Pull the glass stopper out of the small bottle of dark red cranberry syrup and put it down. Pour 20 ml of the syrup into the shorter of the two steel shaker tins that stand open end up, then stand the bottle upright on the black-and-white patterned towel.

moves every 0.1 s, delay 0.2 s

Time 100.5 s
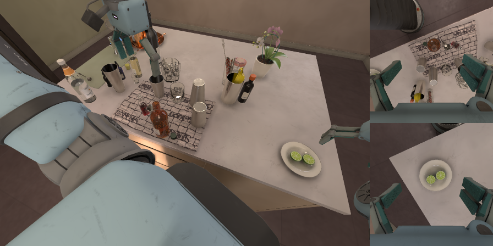C556 R629606295500600500426500567120e591568253 L469557338500600500426500567120e419502306

hold
L499501501500501500500
L496506507501507501500
L491514518502516503500
L485525530504527505500
L480536540505535507500
L478545546505541509500
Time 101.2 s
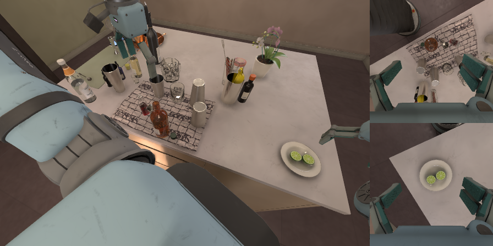C556 R629606296500600500426500567120e591568254 L467561343498600502437497578120e418506309

L477554547504545512500
L478559542504544514500
L479563535503542516500e502573520
L483560525501538516500e506567512
L485554516499532516500
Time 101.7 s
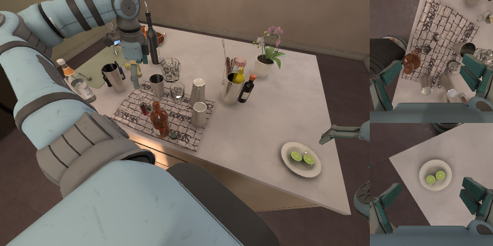C556 R629606295500600500426500567120e591568253 L456587365487599512507489599120e414535323

L489543508498525513500
L492532503498517510500
L495518500499510506500
hold
hold
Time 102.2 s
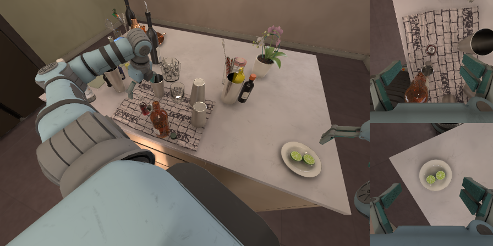C556 R629606295500600500426500567120e591568253 L450610372474595516552499586120e417563326

hold
hold
L499504501500500501460
L498508502500500501460
L497515503500500500460
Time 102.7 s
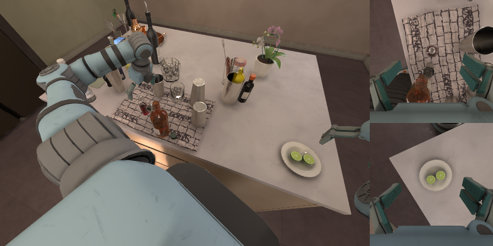C556 R629606296500600500426500567120e591568253 L449611372473595517553500585120e417564326

L495521504500500500467
L494527505
L493531506
L492534505501500500500
L493534504
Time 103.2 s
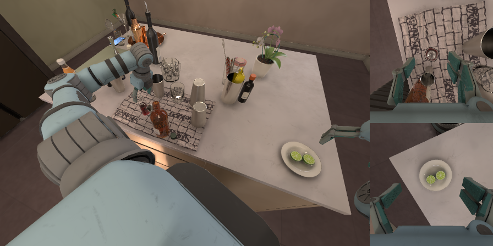C556 R629606296500600500426500567120e591568253 L447621374472595517553501585072e418570325

L495531503
L497525502
L499517501
L500510500
L501504500
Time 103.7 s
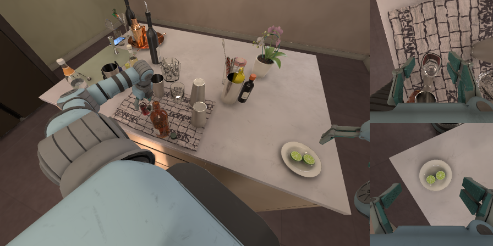C556 R629606295500600500426500567120e591568253 L444637375472595517553501585072e420580321

hold
hold
L500500500500500500460
L500500500500500500460
L500500499500500500460
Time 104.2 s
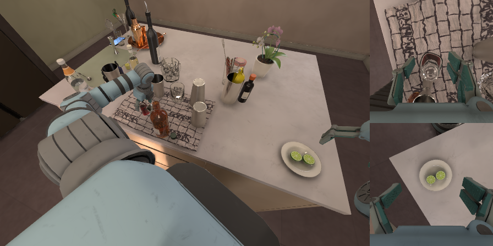C556 R629606296500600500426500567120e591568253 L444639376472594517553500585072e420583320

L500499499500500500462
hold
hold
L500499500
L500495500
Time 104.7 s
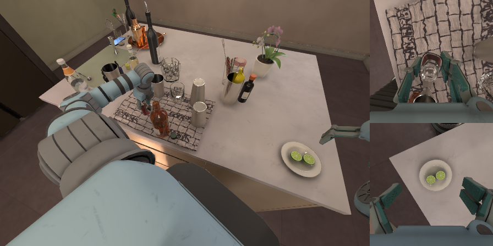C556 R629606296500600500426500567120e591568253 L444639375472595517553500585042e420583320

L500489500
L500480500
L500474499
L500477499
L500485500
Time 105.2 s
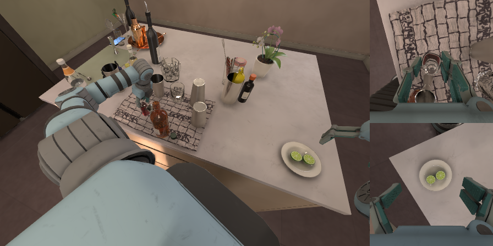C556 R629606295500600500426500567120e591568253 L444633376472594518553500585043e419579321

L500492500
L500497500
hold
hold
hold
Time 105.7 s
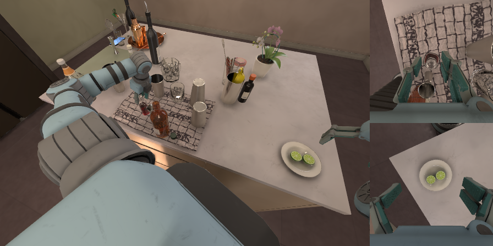C556 R629606295500600500426500567120e591568253 L444627376472595517553500585043e417573323

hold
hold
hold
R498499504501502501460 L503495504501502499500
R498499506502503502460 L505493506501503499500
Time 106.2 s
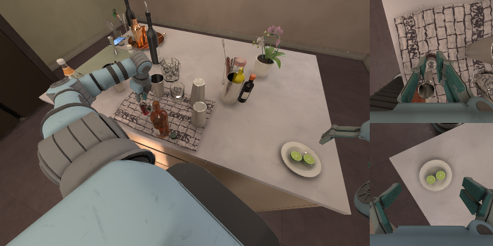C556 R629606296500600500426500567120e591568253 L444627376472595517553500585022e417573323

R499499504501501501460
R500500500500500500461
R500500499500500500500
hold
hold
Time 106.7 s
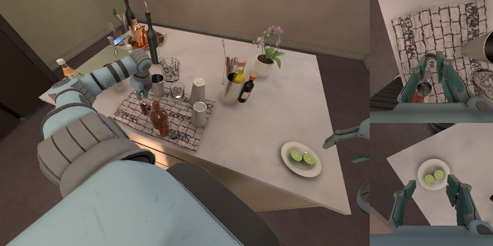C556 R628606297498600501428498569067e591566254 L445626377473595519555499583022e418573324

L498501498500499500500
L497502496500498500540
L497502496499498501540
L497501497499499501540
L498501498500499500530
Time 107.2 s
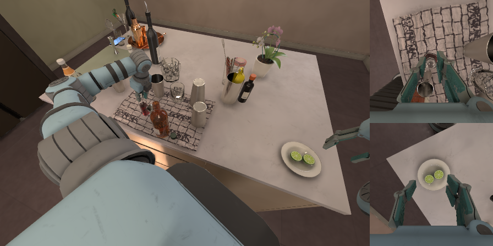C556 R629606297498600501428498569067e591566254 L445626376473595518554499584030e417572323

hold
hold
hold
hold
hold
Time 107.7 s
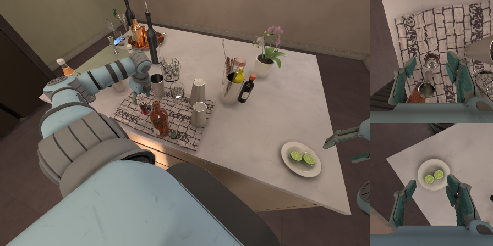C556 R629606297498600501428498569067e591566254 L444627376473595518553500585067e417571323

hold
L500503499
L501508499
L501515500
L501520500
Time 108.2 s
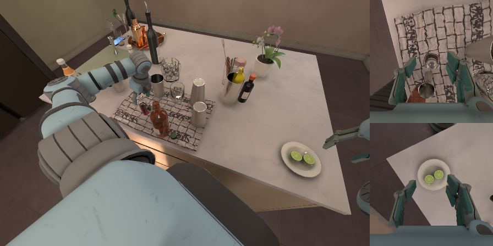C556 R629606297498600501428498569067e591566254 L444627375473595518553500585067e417571323

L500522500
L500519500
L500513500
L500508499
L500503499
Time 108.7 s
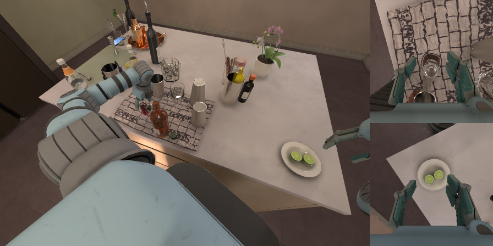C556 R629606297498600501428498569067e591566254 L444637376473595517553500585067e420580321

hold
hold
L500500500500500500460
L500500500500500500460
L500500500500500500460
L500500500500500500466
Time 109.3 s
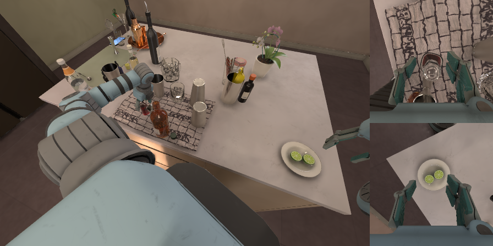C556 R629606297498600501428498569067e591566254 L444638376473595518553500585066e420582320

hold
hold
L501497500
L501492499
L500484499
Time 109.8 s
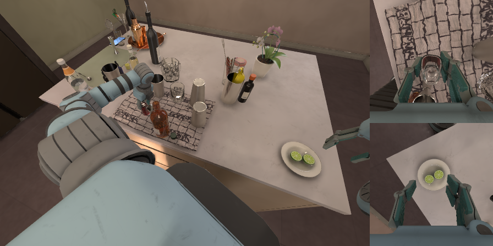C556 R629606297498600501428498569067e591566254 L444639376473595517553500585040e420582320

L500477499
L500474500
L500479500
L500487500
L500494499
